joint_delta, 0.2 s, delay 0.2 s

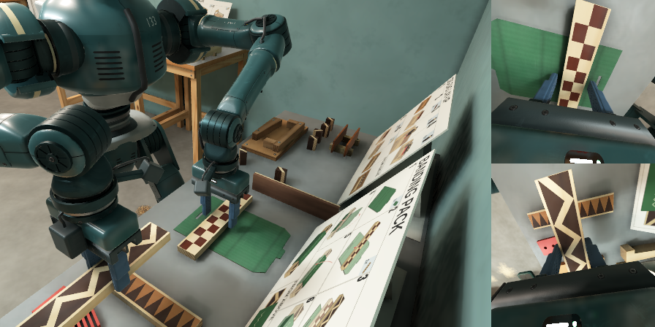R joints 86 53 -81 90 -92 96 -64, 504 -305 120, 0 1 -100, 99 17 0, 43. L joints 98 2 -115 79 -76 68 -7, 460 -40 27, 0 0 -100, -99 -17 0, 58. Torso joints 384. Base. Camera 824 -413 500, -53 65 -54, 75 66 6

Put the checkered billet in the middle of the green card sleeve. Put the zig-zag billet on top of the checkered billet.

R499484499517499499533491 L574563521589535530510500 B500500500
